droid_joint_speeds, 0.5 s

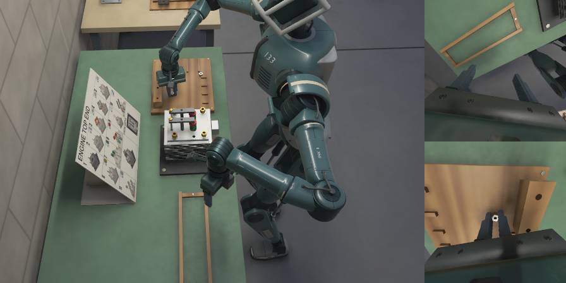R joints 73 46 -99 98 74 -72 -49, 448 -220 15, 1 -1 -100, 97 25 0, 13. L joints 119 97 -112 128 -88 97 -9, 300 395 212, 0 -1 -100, -66 -75 1, 82. Torso joints 439. Base. Camera 367 1119 1382, -4 -62 -79, -100 6 1

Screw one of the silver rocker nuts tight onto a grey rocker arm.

[0.15, 0.01, 0.06, 0.14, 0.11, -0.18, -0.26, 0.93, 0.00, 0.00, 0.00, 0.00, 0.00, 0.00, 0.00, 0.26, 0.000, 0.000, 0.000, 0.000]
